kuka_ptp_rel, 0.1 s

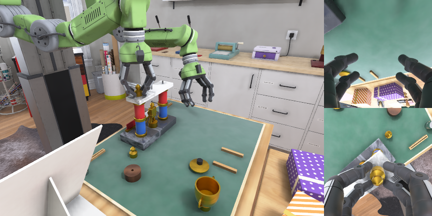R joints -15 10 54 51 63 -152 -153, 554 -71 206, 0 -1 -100, -62 -79 0, 16, tips 19 -16 147, 18 16 147, -18 16 147, -18 -16 147. L joints 1 7 54 34 37 -85 -96, 670 151 113, 38 -20 -90, 48 88 0, 68, tips 18 42 146, 18 -42 146, -18 -42 147, -18 42 146. Torso joints 824. Base. Camera 935 -497 424, -50 74 -45, 83 56 -1

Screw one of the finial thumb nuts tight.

R: GRIP(10.0)
R: SET_thumb({thumb_x 0.0, thumb_y 2.5, thumb_z 0.0})
R: SET_index({index_x 0.0, index_y -2.4, index_z 0.0})
R: SET_middle({middle_x 0.0, middle_y -2.4, middle_z 0.0})
R: SET_ring({ring_x 0.0, ring_y 2.4, ring_z 0.0})
